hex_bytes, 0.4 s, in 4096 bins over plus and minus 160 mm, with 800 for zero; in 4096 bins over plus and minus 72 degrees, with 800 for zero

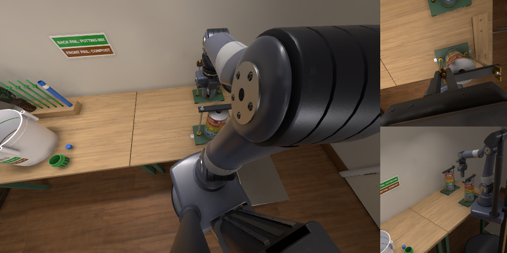R 79 430 403, 1 100 1, 98 -1 18, 16. Base. Head -23 61. Camera 1555, 0 87 49, 100 0 0

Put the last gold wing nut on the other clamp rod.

7866A27E88017F97FCECF800800800800800
